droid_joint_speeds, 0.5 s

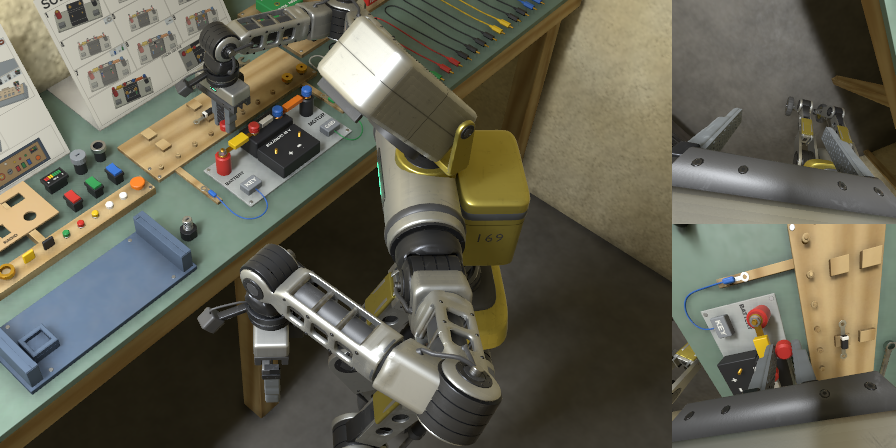R joints 53 72 -47 111 -98 101 -10, 390 -356 957, 1 0 -100, 70 -71 0, 22. L joints 1 115 23 126 -56 93 -138, 293 312 1115, 0 0 -100, 0 -100 0, 110. Torso joints 412. Base. Camera 277 1031 2279, -6 -64 -76, -100 5 4

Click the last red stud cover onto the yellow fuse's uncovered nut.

[0.08, -0.24, -0.04, 0.08, -0.06, 0.13, 0.27, 1.00, 0.00, 0.00, 0.00, 0.00, 0.00, 0.00, 0.00, 0.00, 0.000, 0.000, 0.000, 0.000]
